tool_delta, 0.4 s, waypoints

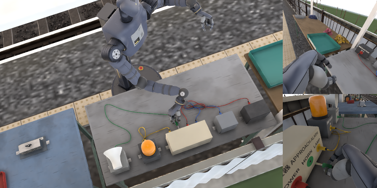R 84 1882 606, 21 76 -62, -95 0 -32, 3, tips 17 34 124, 16 59 125, 7 44 64, -10 43 58, -22 42 52. L 331 1667 1230, 4 67 -74, -100 0 -5, 13, tips 15 -27 124, 15 -67 125, 7 -44 74, -10 -40 66, -21 -39 60. Base. Camera 1930, -8 91 40, 100 9 0

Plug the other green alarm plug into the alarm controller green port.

R510501506500500500497t500506498i501493498m500500501l500500500 L500500500500500500499t500500500i499499500m500500500r500500499l500500500 B500500500
